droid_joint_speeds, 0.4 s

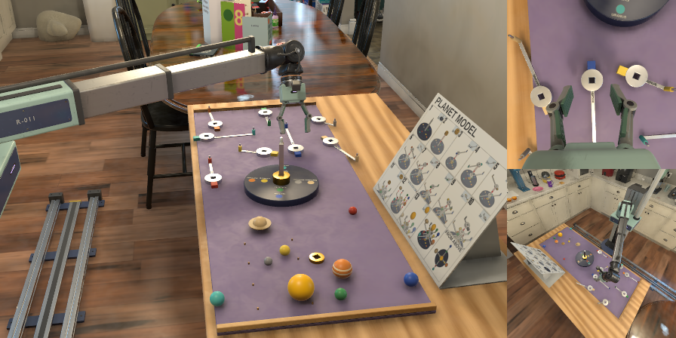R joints -23 91 227 277 -26 -102 111, 936 268 67, -1 -47 -88, -100 2 0, 63. Torso joints 612. Camera 594 -1371 819, 12 88 -47, 99 -14 -2

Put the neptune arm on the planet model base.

[0.02, 0.00, -0.004, -0.005, 0.00, 0.01, -0.02, 0.34, 0.000]
